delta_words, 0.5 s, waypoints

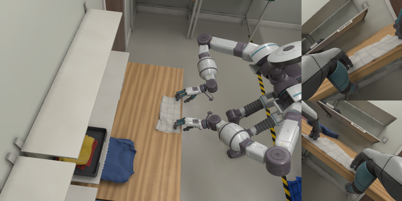R 338 1414 1037, -48 88 -4, -87 -48 -6, 59, tips 21 18 153, 30 97 154, 6 97 154. L 309 1413 788, -48 88 3, 88 48 -5, 63, tips 21 -16 153, 30 -99 154, 6 -99 154. Base. Camera 2194, 5 81 58, 100 -7 0

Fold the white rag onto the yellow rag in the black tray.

R down 2 tipaway 0 close 1t500500500i499498500m499499500 L left 1 up 5 near 13 tipaway 0 open 1t500500500i500500500m499499500 B500500500
